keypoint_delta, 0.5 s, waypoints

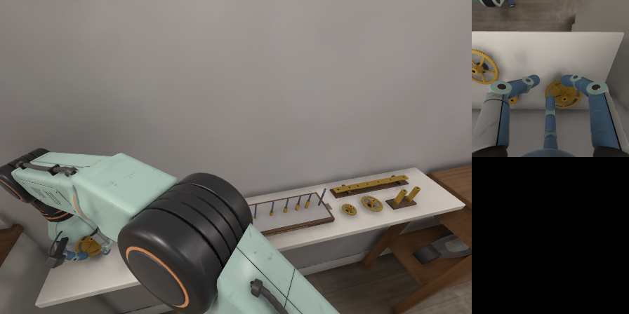R -353 505 261, 0 100 0, -96 1 29, 39, tips 0 -28 146, 24 14 146, -24 14 146. Base. Camera 558, 0 63 78, 100 0 0

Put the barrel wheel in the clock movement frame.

R490495509503500494498500506t500500500i500500500m500500500
